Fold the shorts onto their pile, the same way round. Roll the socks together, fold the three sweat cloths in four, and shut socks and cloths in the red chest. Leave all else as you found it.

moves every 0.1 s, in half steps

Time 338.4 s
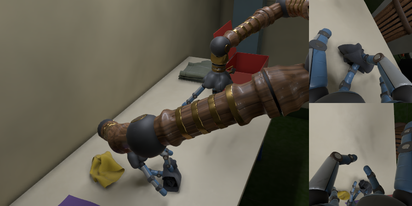C528 R562670556500600500497500400035t500473679i643500660m500527679r357500661e648573610 L504702490576564488563423490008t500515680i616500677m500487676r384500677e492609414

hold
hold
L494502500
L486504500
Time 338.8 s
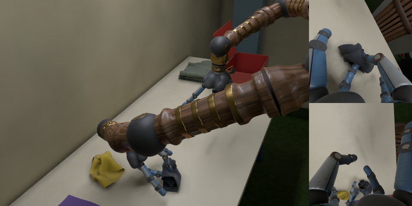C528 R562670556500600499497499400035t500473679i643500660m500527679r357500661e648573610 L503702490576564488563423490008t500515680i616500677m500487676r384500677e492608415

L484504500
L486504500
L492502500
hold
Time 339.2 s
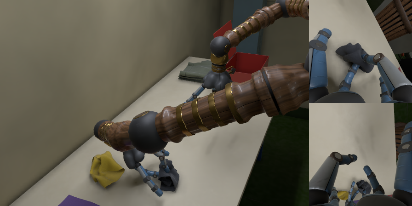C528 R562670556500600499497499400035t500473679i643500660m500527679r357500661e648573610 L500703491576564488563423490008t500515679i616500677m500487676r384500677e493609418

hold
hold
hold
L502492498m500525483
L502486498500500502500t500486490i508500496m500517489r492500496
